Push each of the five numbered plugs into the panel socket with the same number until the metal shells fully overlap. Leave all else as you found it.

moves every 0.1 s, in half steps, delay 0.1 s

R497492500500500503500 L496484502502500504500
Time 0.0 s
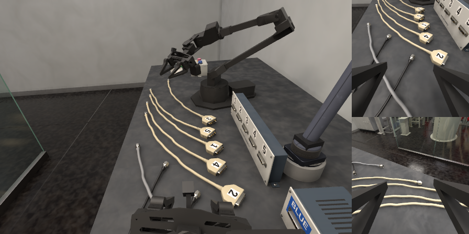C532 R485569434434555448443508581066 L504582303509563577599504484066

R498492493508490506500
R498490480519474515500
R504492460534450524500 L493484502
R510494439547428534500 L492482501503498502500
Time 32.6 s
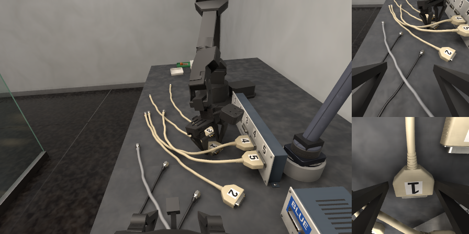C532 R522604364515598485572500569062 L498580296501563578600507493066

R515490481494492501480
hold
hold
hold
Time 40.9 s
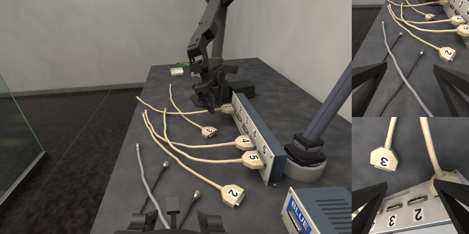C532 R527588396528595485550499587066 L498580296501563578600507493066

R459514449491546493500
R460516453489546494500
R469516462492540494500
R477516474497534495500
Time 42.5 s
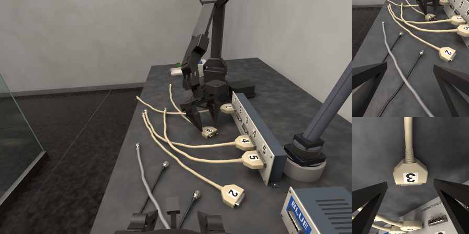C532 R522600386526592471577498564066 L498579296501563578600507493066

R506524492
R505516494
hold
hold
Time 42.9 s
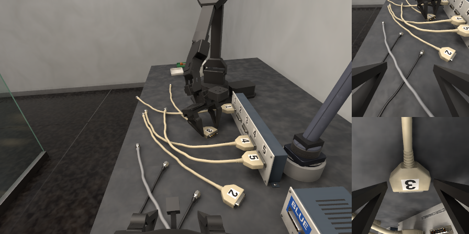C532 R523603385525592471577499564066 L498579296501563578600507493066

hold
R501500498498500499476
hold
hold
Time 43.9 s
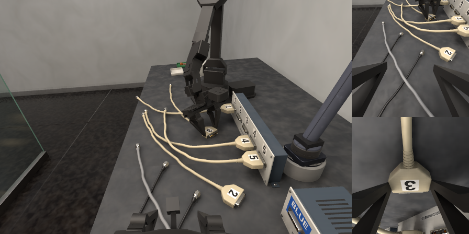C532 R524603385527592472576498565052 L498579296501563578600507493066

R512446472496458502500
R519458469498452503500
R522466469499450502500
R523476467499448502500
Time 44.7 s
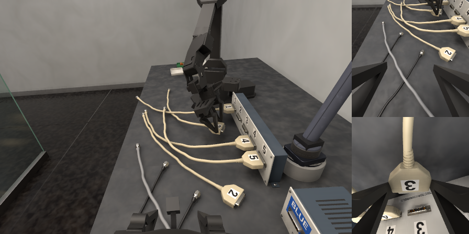C532 R530595379536593488537497593052 L498579296501563578600507493066

R534484470497450500500
R535486475498454499500
R533488478500462500500
R531488484497472500500
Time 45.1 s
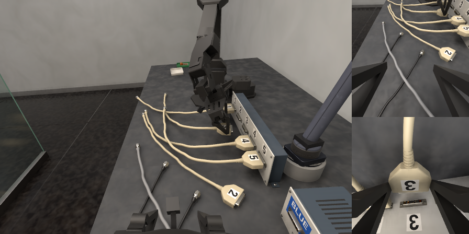C532 R536593375538592500508496600052 L498579296501563578600507493066

R526490487497480500500
R519490489496486502500
R510492490
hold
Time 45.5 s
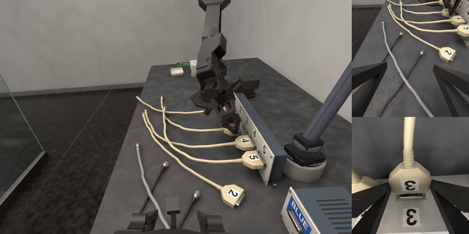C532 R540593375538592505498496600052 L498579296501563578600507493066

hold
hold
R507490488496500499500
R514490486
R520488488493500499500
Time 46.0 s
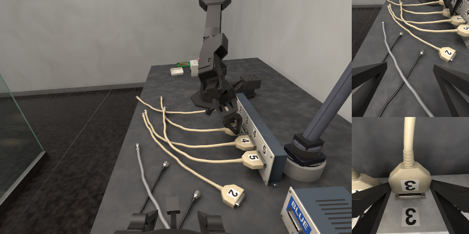C532 R540593375538592505498496600052 L498579296501563578600507493066

R520486491
R515486494493498499500
R514484496
hold
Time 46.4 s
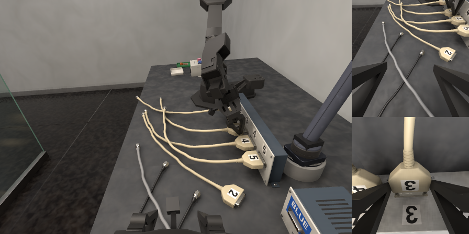C532 R542593374538592504498496600052 L498579296501563578600507493066

hold
R529486495495494496500
R548486497497492495500
R574488503499496492500
R595488509500496487500
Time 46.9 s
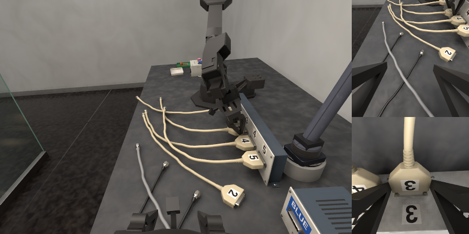C532 R543593374538592504498496600052 L498579296501563578600507493066

R599488507498476486500
R597488506496454486500
R597486506497468488500
R598486509502492488500
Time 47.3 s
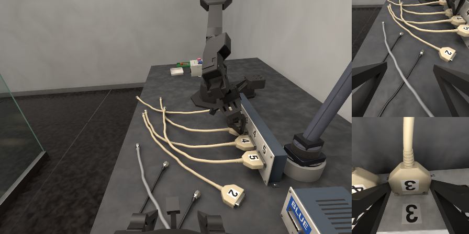C532 R543593374539592505496497600052 L498579296501563578600507493066

R596486507500484490500
R596486504499464489500
R596486504499472489500
R596486507500492490500
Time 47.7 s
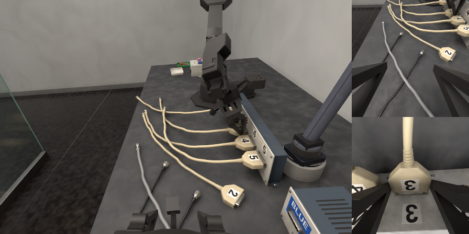C532 R544593374539592505495496600052 L498579296501563578600507493066

R593486508500490490500
R592486506496472489500
R592486506496470489500
R592486506499474489500
R592486506499476489500
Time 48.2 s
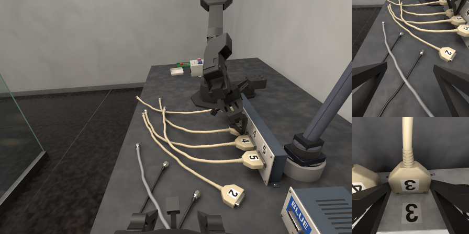C532 R544594374539592504498496600052 L498579296501563578600507493066

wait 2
R547486502497488495500
R507486498496498499510
R500486497494500501500
R494486498
hold
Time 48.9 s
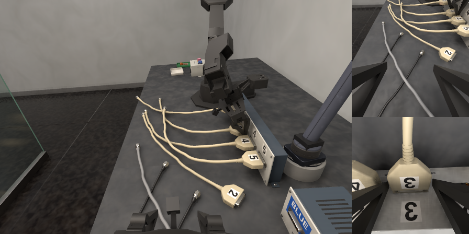C532 R545593375539592505498496600062 L498579296501563578600507493066

hold
hold
hold
R487462490494504501500
R475440480493510502500
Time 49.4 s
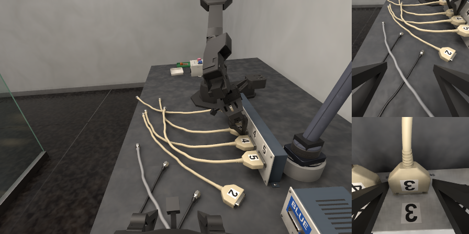C532 R544593375539592504499496600062 L498579296501563578600507493066

R459426458495522503500
R449428432495532506500
R449448406495538506500
R453472389495540506500
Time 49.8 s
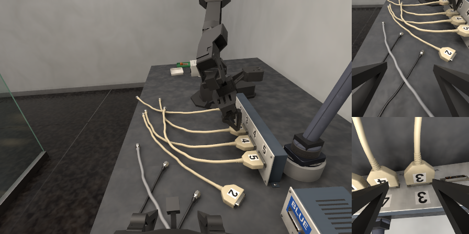C532 R537584367537593498515496599062 L498579296501563578600507493066

R460492377497540508500
R465498370497540508500
R467500367494540508500
R467502367494538508500
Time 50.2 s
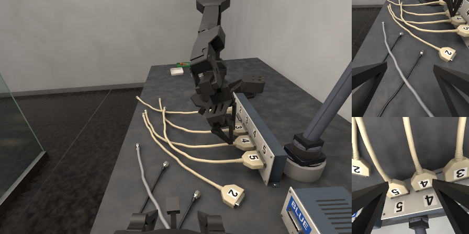C532 R531585348532594491538496592062 L498579296501563578600507493066

R466504369494538508500
R468508373494538508500
R476514389492536507500
R484518411493530505500
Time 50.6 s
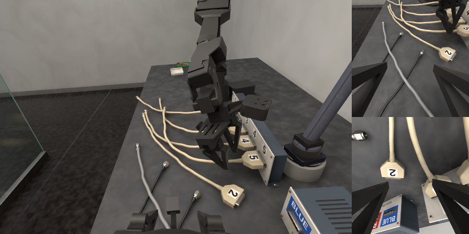C532 R526588329526595484558498581062 L498579296501563578600507493066

R495524442495522503500
R499524469498514503500
R501514483
hold
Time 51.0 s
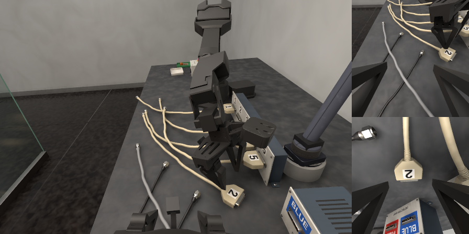C532 R525594323523596482566499575062 L498579296501563578600507493066

hold
hold
hold
R506500489
R511512486
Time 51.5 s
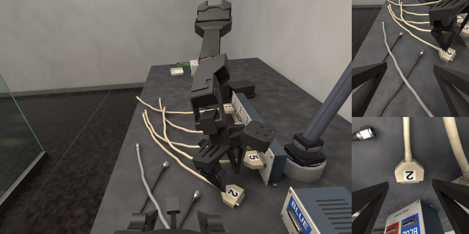C532 R525595323522596482566499575062 L498579296501563578600507493066

R515524484
R517530485496498499500
R514530488
R510526490
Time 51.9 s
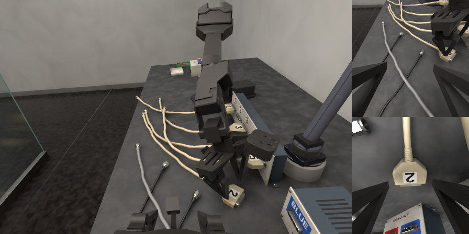C532 R527600321522596481566500575062 L498579296501563578600507493066

R506518492
R503510492
R505502494497500500500
hold
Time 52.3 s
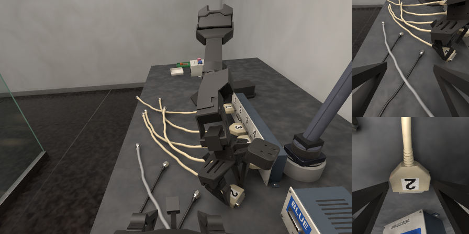C532 R528604321523596481566500575062 L498579296501563578600507493066

R504494495
R502492497497500500480
hold
R501492496
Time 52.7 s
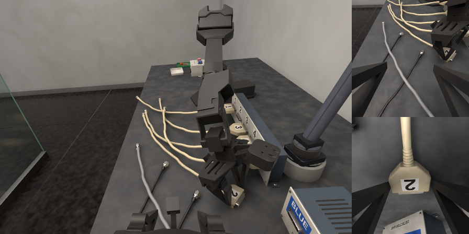C532 R528604321523596481566500575053 L498579296501563578600507493066

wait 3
R490456503494496501500
R479420511492492501500
R470378522492484501500
R469346529490478503500
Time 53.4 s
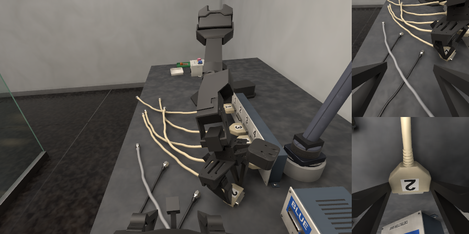C532 R528603322523596482564499577052 L498579296501563578600507493066

R485362557492474501500
R506392586494472501500
R523432613494470501500
R527460624496472499500
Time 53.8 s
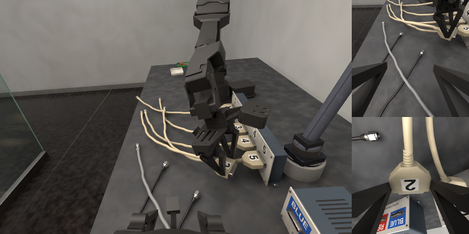C532 R525586333526596486551499586052 L498579296501563578600507493066

R528474626496472499500
R526480625496474499500
R524482624494474501500
R524484624494474501500
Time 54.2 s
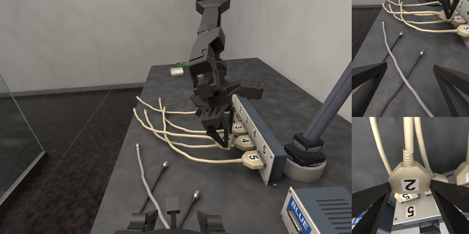C532 R530585354529595492535498594052 L498579296501563578600507493066

R523484625497474500500
R522486627500474500500
R522492627500472500500
R523502623500472500500
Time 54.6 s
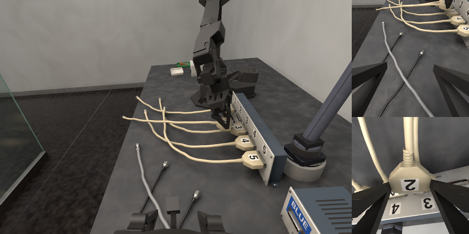C532 R534585375530595497520497598052 L498579296501563578600507493066

R527522595498474499500
R530540562500476497500
R529542528498480499500
R527534511498486499500
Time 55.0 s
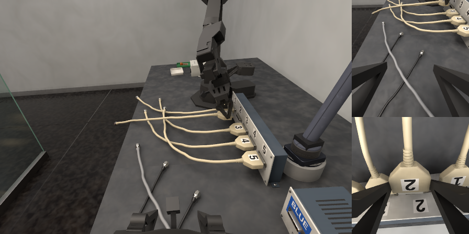C532 R537589390531595503504496600052 L498579296501563578600507493066

R519522502498492499500
hold
hold
hold
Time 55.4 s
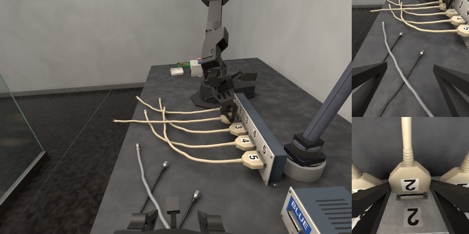C532 R540593391531595504500496600052 L498579296501563578600507493066

hold
hold
R507494498496498502500
R510492497
R514490496
